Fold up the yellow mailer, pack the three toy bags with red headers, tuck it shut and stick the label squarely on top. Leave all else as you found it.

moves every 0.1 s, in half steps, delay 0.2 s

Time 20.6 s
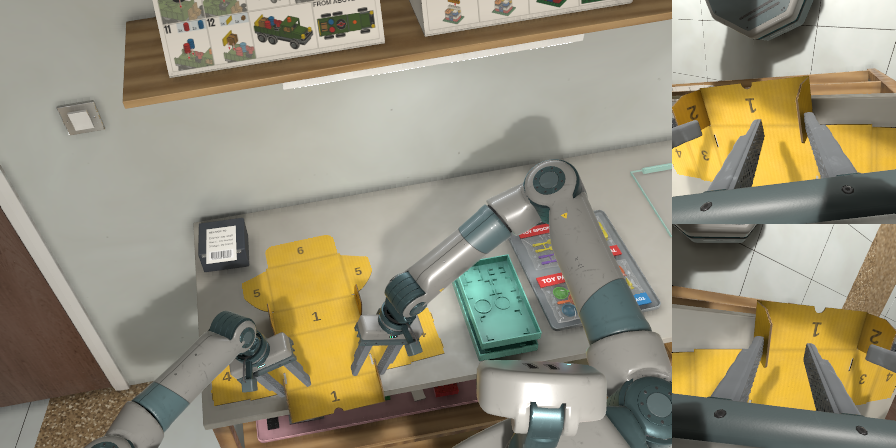C548 R495850449467594493408466480038e589748480 L456850441533594507408534480038e394774362

R465542490500500496500 L541542506500500504500
R469544491501500494500 L537544506499500508500
R477544494503500490500 L529542505499500512500
R485538495503500490500 L520536502497500512500
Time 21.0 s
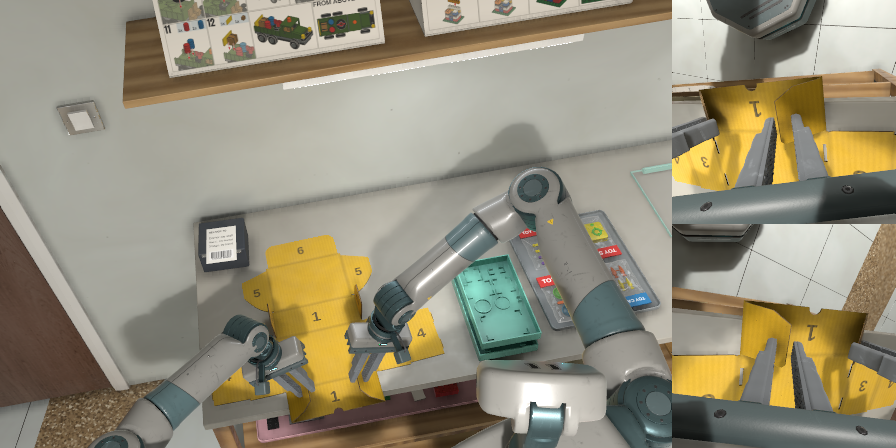C548 R489856448468594493408467480020e582752480 L462856442533594507408534480020e396777366

R492526497 L512524501
hold
hold
hold
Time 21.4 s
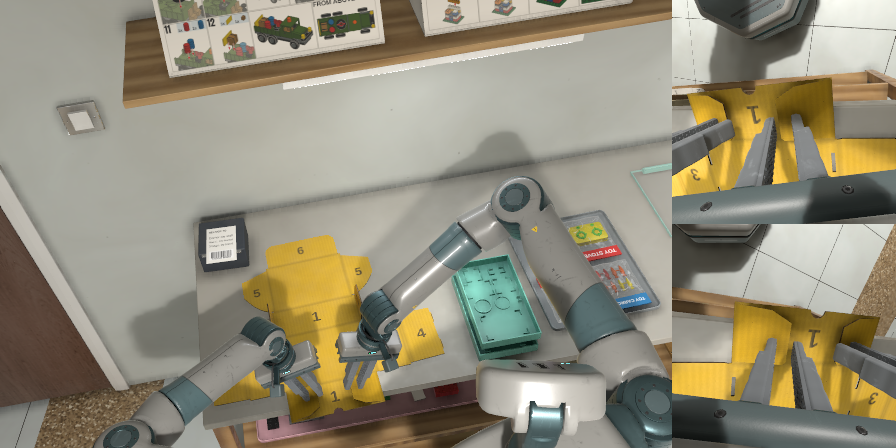C548 R486862447473596494406472480020e574755478 L465862443527596506406528480020e398779371

R504456500502500496500 L500456500500500504500
R511412505501500492540e503432494 L492414501499500508540e495450509
R534384521503500490540 L462384506499500512540e494428503
R564390538503500488540 L431390509497500514540
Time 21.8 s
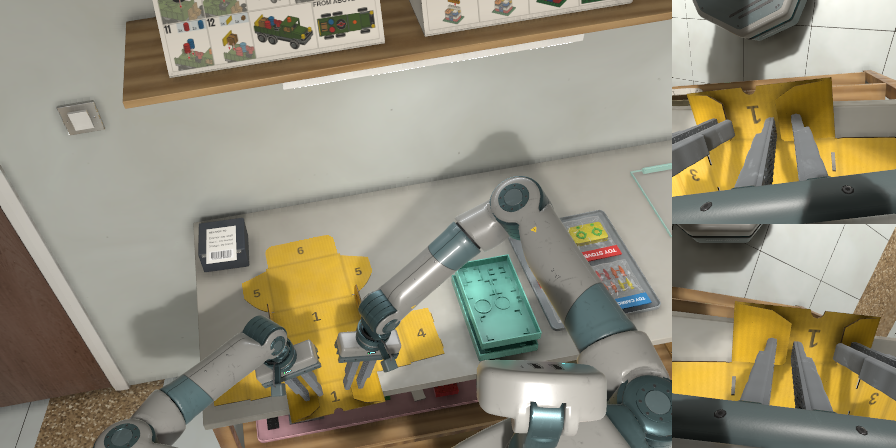C548 R486860448474597494406474480020e574755478 L465860443526596505406527480020e398779372

R593418559503500488540 L397416519497500514540
R608446575503500486540 L376446529495500515540
R612480591503500486518e596484512 L365480538495500515526
R611506597503500486500e586502511 L364506546495500515500
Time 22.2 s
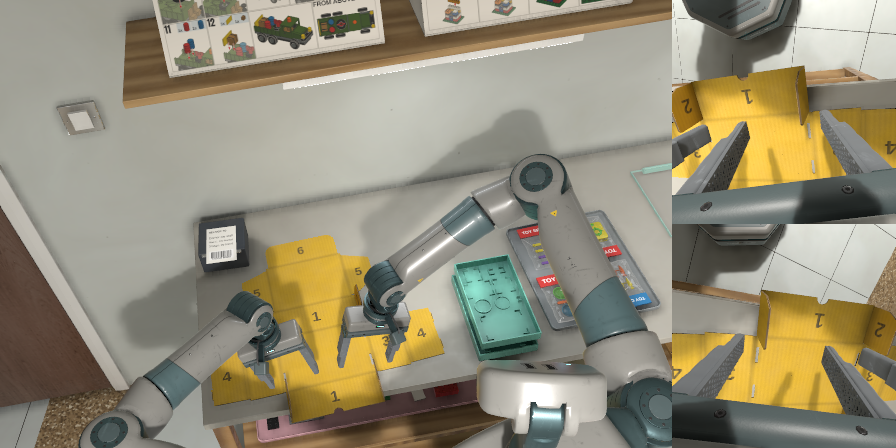C548 R496843454481598497404480480108e581741478 L453843445519598505404519480100e397768370

R605530602503500486500e571518511 L367528552497500514500
R597546600503500486500 L373546554497500514500
R581574586502500484500 L394574547498500516500
R563592566503500486500 L419594537498500516500e522538542
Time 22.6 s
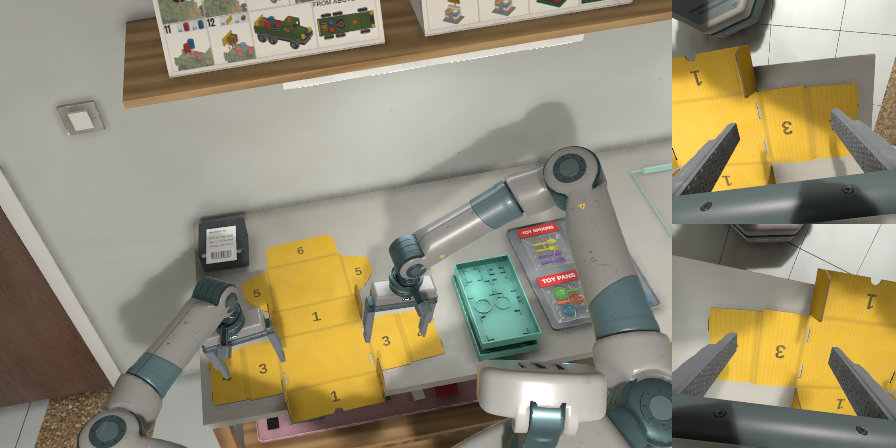C548 R513844470488599498403488479117e596739479 L431844452512599502403512479116e397766370

R540578540503500490500 L452580521e517530530
R520546518 L477548510
hold
L500502498
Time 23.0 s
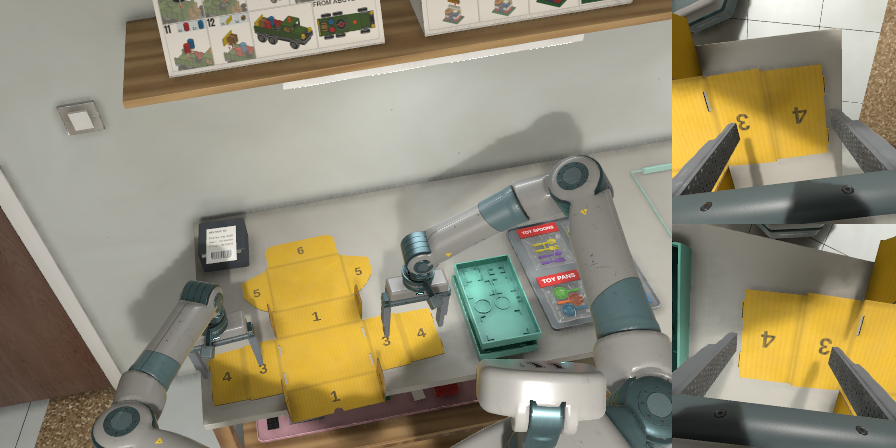C548 R523857481495600498402495479117e600747481 L418857458505600500402505479116e399771375

hold
hold
hold
hold
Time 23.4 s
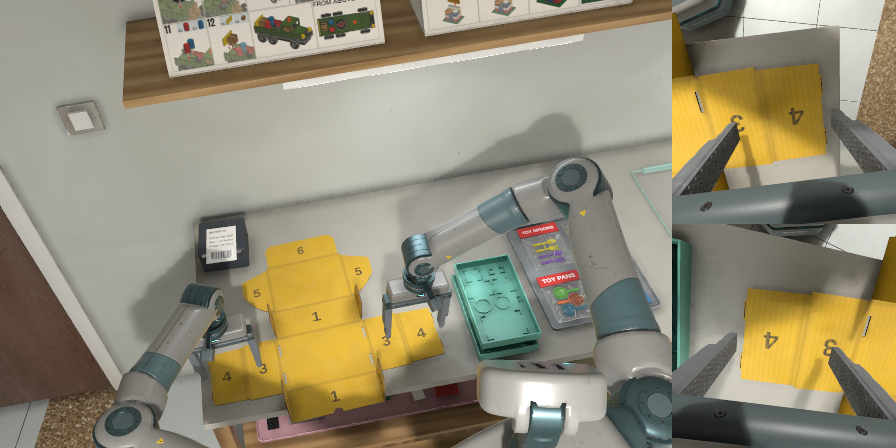C548 R523858481496600499402496479117e600748481 L418858458504600501402504479116e399772376

R500498498
hold
hold
R502512500 L502510500
R502526500 L502522500
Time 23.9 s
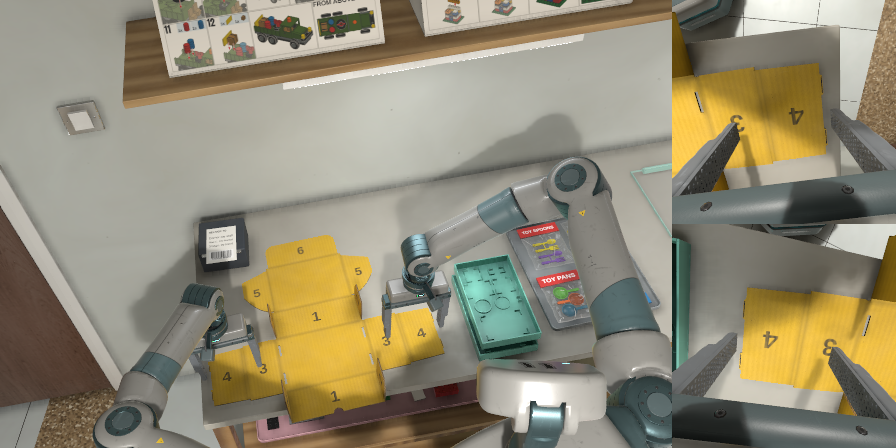C548 R523858481496600499402496479117e600748482 L418858458504600501402504479116e399772376

R502538500 L504534498
R502538500 L504536498
R496528498 L510526499
R491514495 L512514501
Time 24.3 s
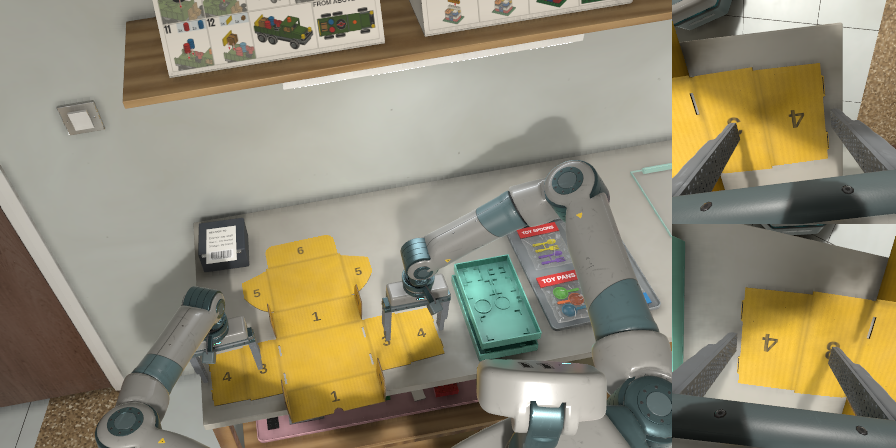C548 R523862481496600499402496479117e599751482 L418862458504600501402504479116e400773376

R491504495 L514504501
L510498501
R496494496 L506494499
R496486496 L506484499
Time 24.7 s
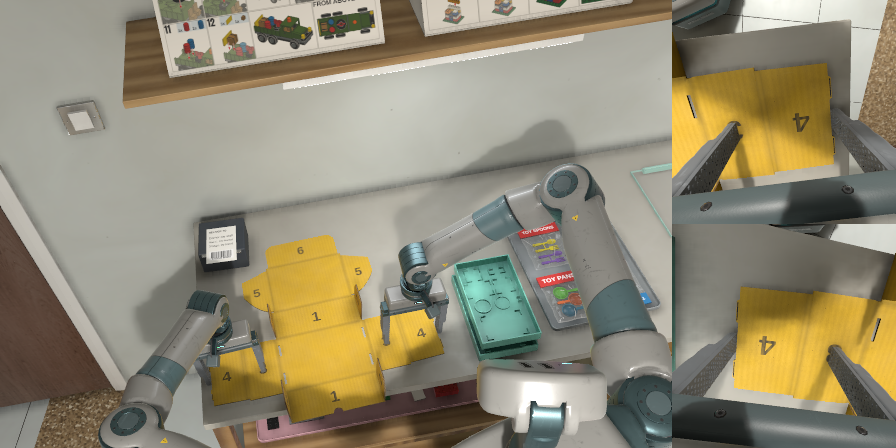C548 R522865481496600499402496479117e597753482 L419865459503600501402504479116e400775377

R494474497e498486498 L508472499
R491462495e494476497 L512460501
R485452494498498504500e498472496 L520452502502500496500
R477444492499498508500e508476497 L527444505503500492500
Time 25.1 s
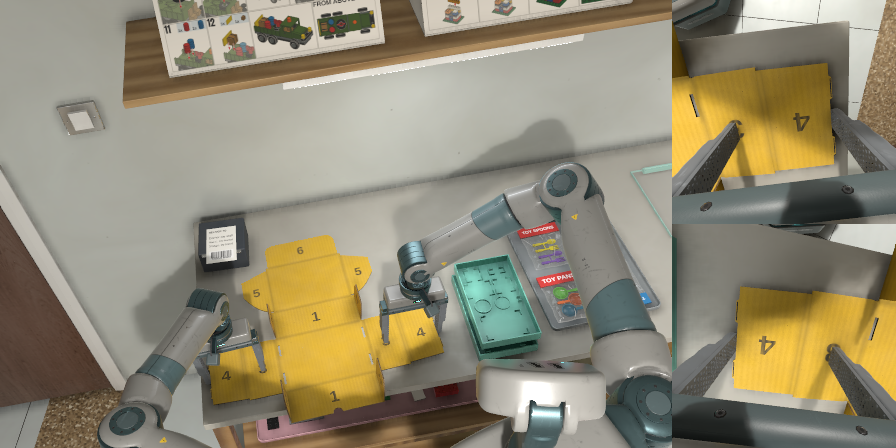C548 R521863481497600499402497479117e597752482 L419863459503600501402503479117e400775377

R469438491498500516500e518482498 L535440506504500483500
R467444491496500521500 L537444506504500481500
R490482497499500508500 L514482503501500492500
R518528502501500494500 L485528495499502506500
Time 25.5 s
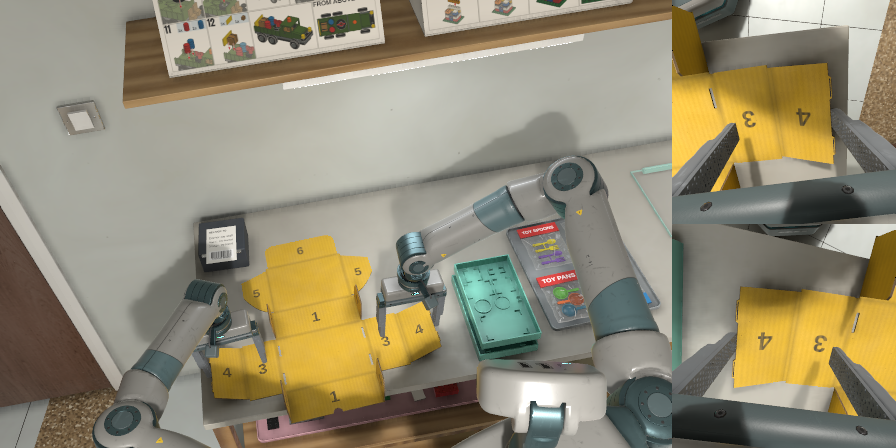C548 R519855480494600499402494479118e598747481 L421854459507600502403507479117e400771376

R533564505503500490500 L469566493497502510500
R533574505 L471574493e507528507
R520558502 L485558495
R510538501500500500500 L496536496
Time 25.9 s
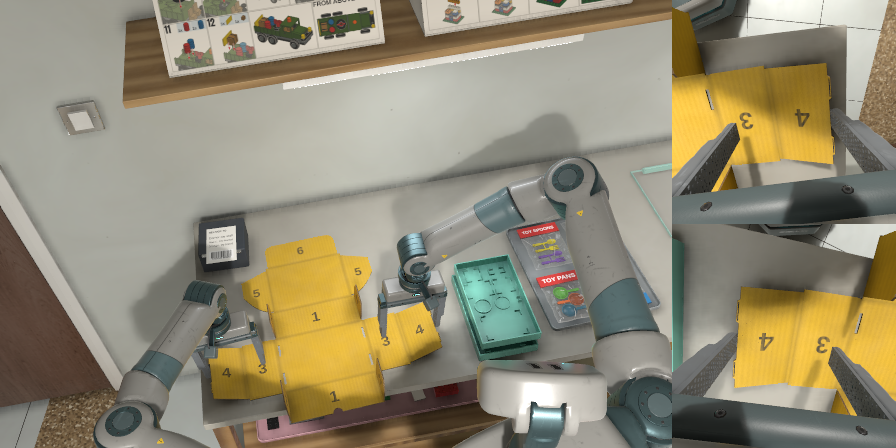C548 R521858481496600499402496479117e598748481 L419858459505600501402505479116e400772376

R500518498 L506516499
R492506497 L510504499
R491492495 L512492501
R489480495 L512480501
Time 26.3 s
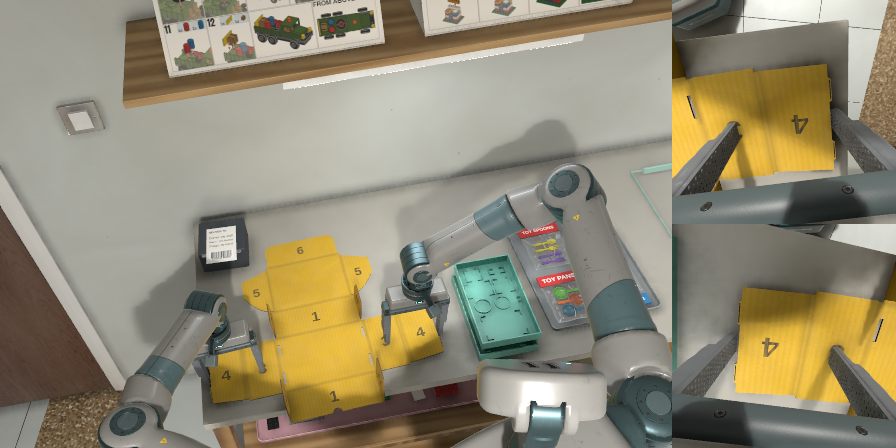C548 R522865481496600499402496479117e598753482 L418865458504600501402504479116e400775377

R490464497498500504500e502480498 L512464501502500498500
R485448495499500508500 L518448502501500494500
R475428493498500516500 L531428505505500485500
R463412490497500524500 L541412508506500477500
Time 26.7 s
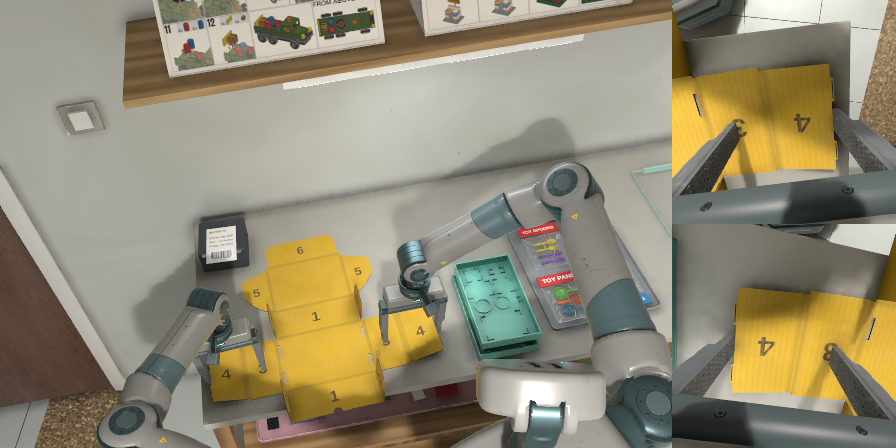C548 R521863481497600499402496479117e597752482 L419863459504600501402504479116e400774377

R452398487493500531500 L551398509507500471500
R446392488493498533473 L557394510507500467474
R434398485492498535500e534482496 L570398513506500465500e498478496
R420412482494500535460 L584412515506500465460
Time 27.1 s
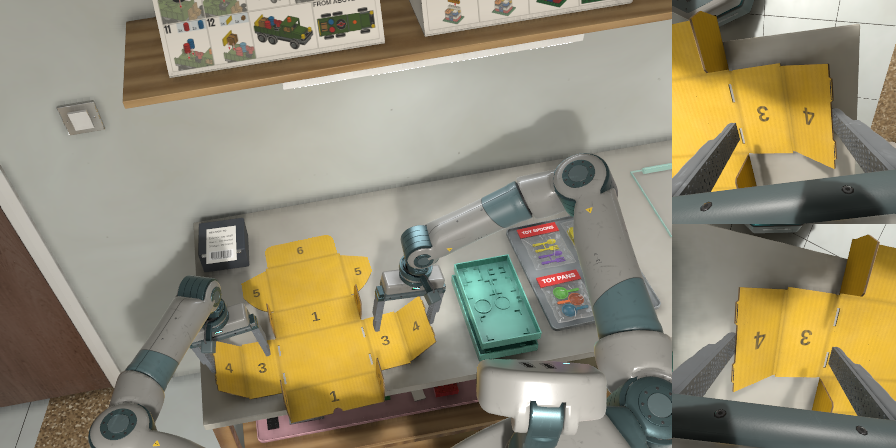C548 R515849479484599497403484479117e602746481 L425848460515599504403516479116e399770375

R399440476495500527470 L605440519505500473469
R389468473 L615468522
R411490479 L592488518
hold
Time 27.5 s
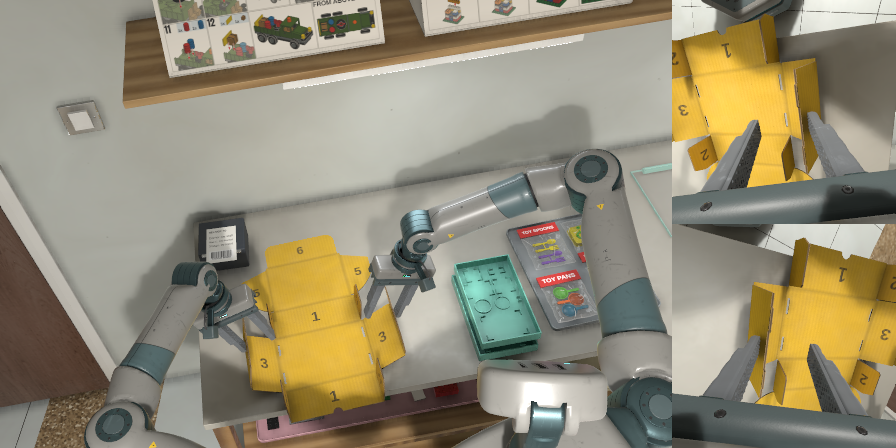C548 R502835477468595494408468480061e606743481 L438835463531595507408532480060e398767374

R481498494 L522498502
hold
hold
hold
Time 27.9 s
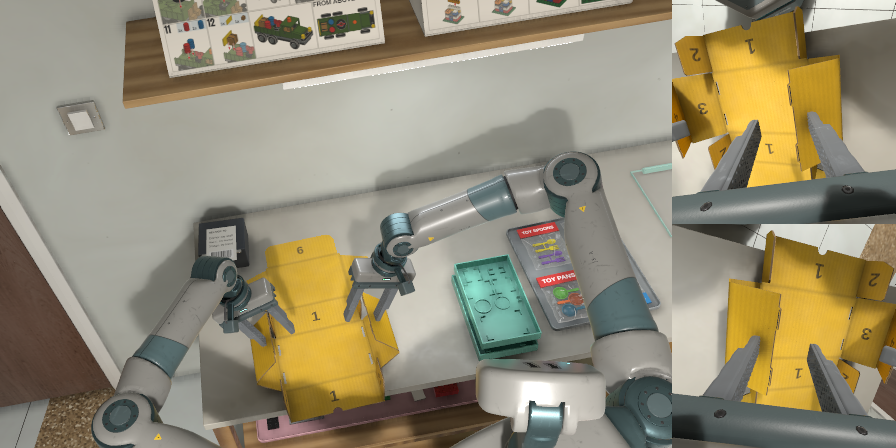C548 R493835475467594493408466480061e596744481 L447835465533594507408534480060e400768378

hold
R529492505501500490500 L473492495497500510500
R555482510504500477500e497466492 L449482489494500523500e503468506
R572462515507500469500 L432462485493500533500e505450510
R567448507507504467500 L437448478494504535500e505446508
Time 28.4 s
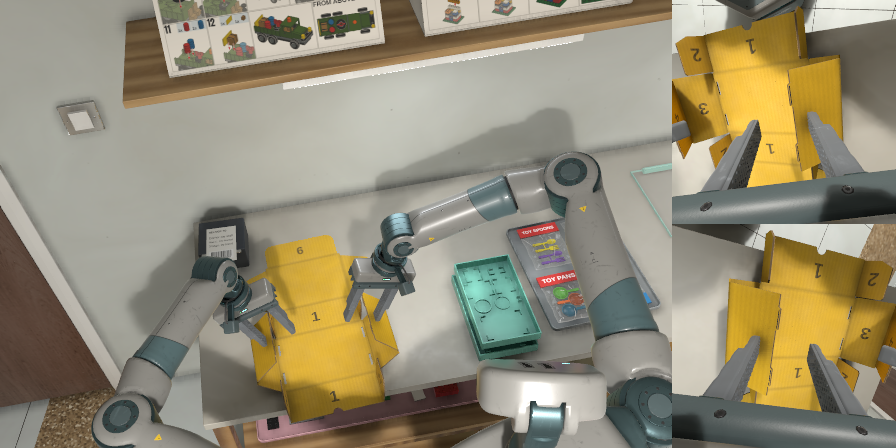C548 R494835475468594493408467480061e596744481 L447835464532594507408533480060e400768378

R530456479495528474500 L465454457497520526500e497456492
R488474445484554486536 L497472432500540518460
R451498421475576495500 L521494411503562512460
R435510412472586501500 L534508402505578510460
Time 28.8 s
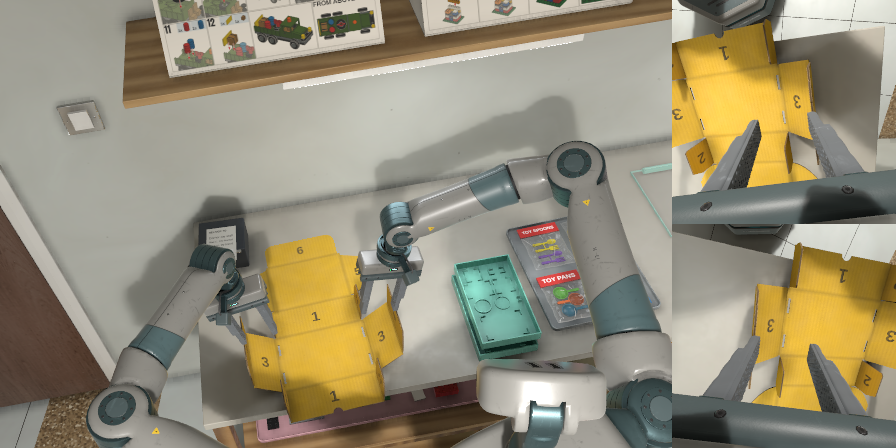C548 R503829476483598496403483483060e596734478 L437829461516599503403516482060e400760378

R429520413470590501500e432502489 L540516401505588508481
R427528417470590503500 L544522403505594508500
R427534419472590503500 L547528407503594508500
R425538421472590503500 L545532409503594508500e489514475
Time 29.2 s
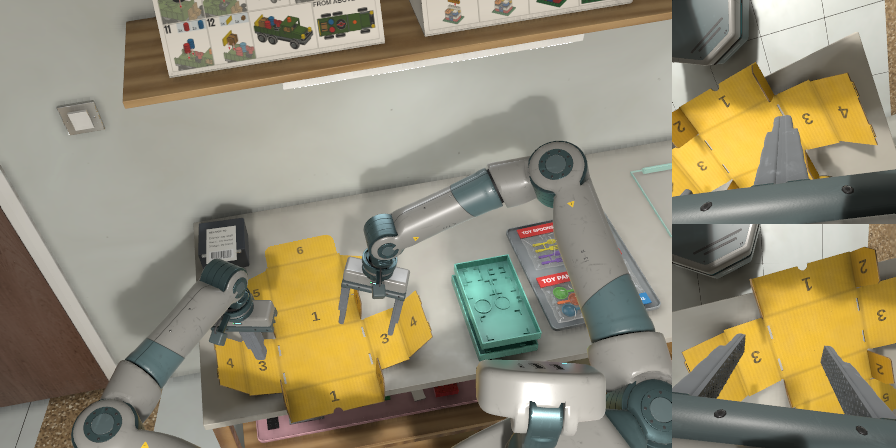C548 R494829463482598490405486528097e586733476 L441829447510599501402510520000e397759370

R428544425470592503500e451504489 L545538413503594508500e492512479
R431550433470592503500e425506478 L542544417503594508500
R444568446472590503500e429512477 L537560432505594508500
R458582460474584503500e429514477 L529576449503590508500
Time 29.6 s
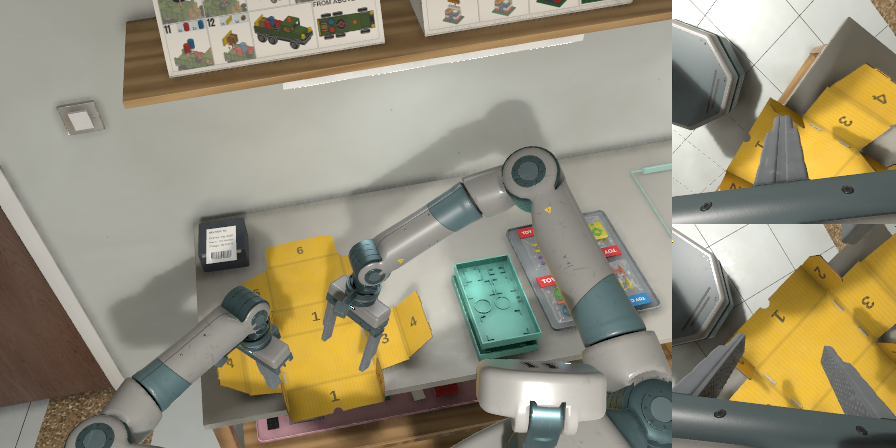C548 R482835451475596485431493572097e574732473 L448834432506600499425505566000e394761364

R475596476480560504500e442532486 L519590468503574506500
R491598489e458558498 L512594485502552504500
R500572496e476554504 L510568495502530502500
R502540498e495540509 L506538497
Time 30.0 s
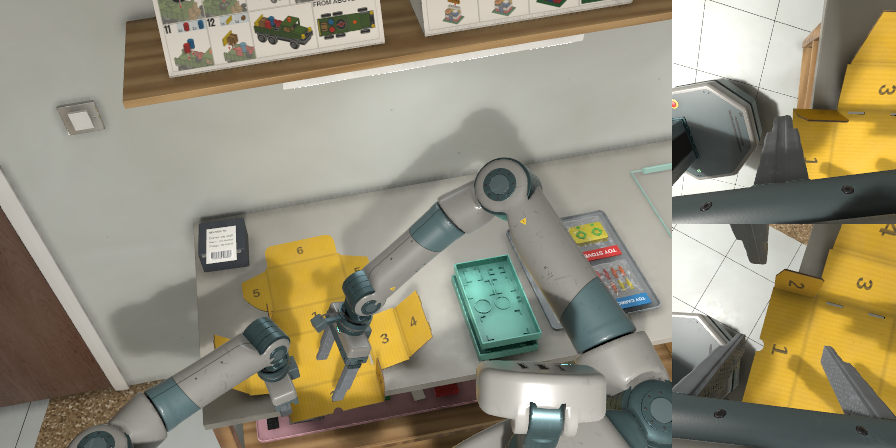C548 R474848443466593485471505596097e563734470 L452845423501600500466501594000e394766363

hold
hold
hold
hold
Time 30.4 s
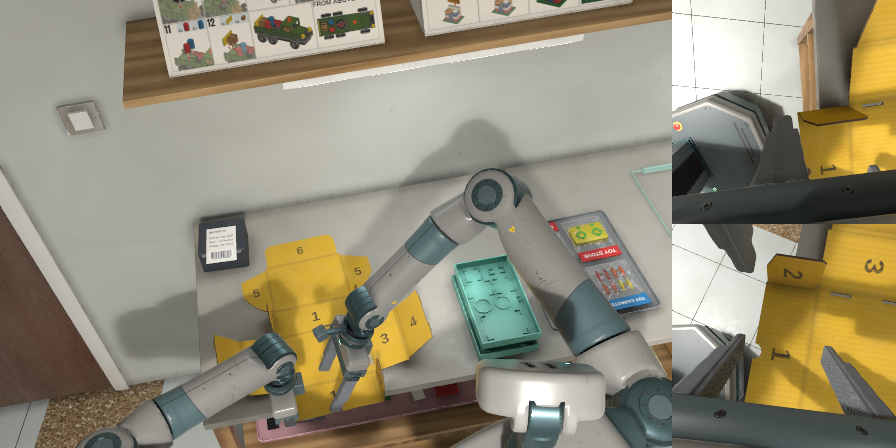C548 R473857443465592485476507597097e560740470 L453854423500600500479500598000e394770364

R504514502e503528508 L500506504
R504530502e505550514 L501512508
R504544502e506562515 L501520512
R504548500500502500500e503566514 L499520514
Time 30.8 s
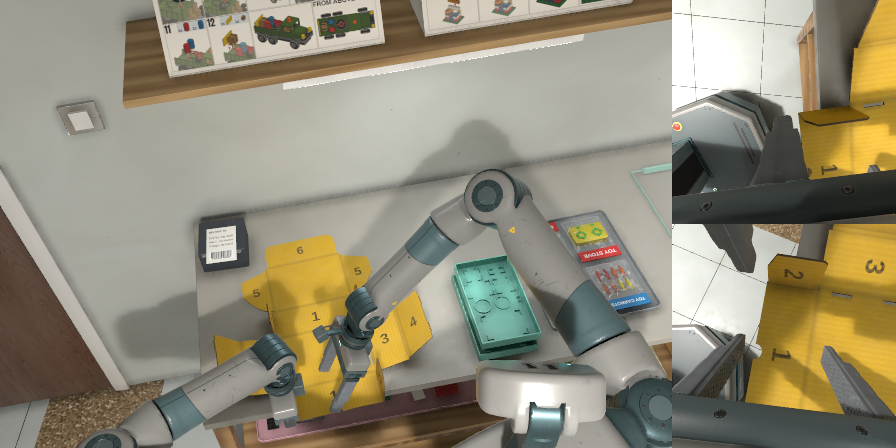C548 R473858443465592485476506597097e560741470 L453855422500600500479500598000e394771364

R502534500e503550510 L498516516
R504522498e505536508 L498506518500500500500
L496488521
L497470524
